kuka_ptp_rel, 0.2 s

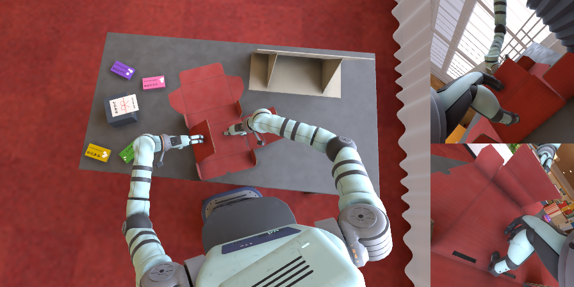R joints 43 33 -65 75 89 -45 -27, 447 -72 781, 1 0 -100, 27 96 0, 28, tips 13 11 91, 13 67 91, 5 37 62. L joints 27 27 -22 72 124 -87 -60, 439 109 864, -1 -47 -88, 1 88 -47, 62, tips 13 -4 105, 17 -76 106, 3 -80 105. Torso joints 333. Base. Camera 199 66 1886, 21 -4 -98, -27 -96 -2

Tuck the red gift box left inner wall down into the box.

R: GRIP(30.9)
L: PTP_REL {A1 1.78, A2 -0.05, A3 -4.21, A4 3.38, A5 -8.76, A6 3.50, A7 6.19}
L: GRIP(68.6)
L: SET_thumb({thumb_x 0.0, thumb_y 1.4, thumb_z 0.0})
L: SET_index({index_x 0.0, index_y -2.3, index_z 0.0})
L: SET_middle({middle_x 0.0, middle_y -1.6, middle_z 0.1})
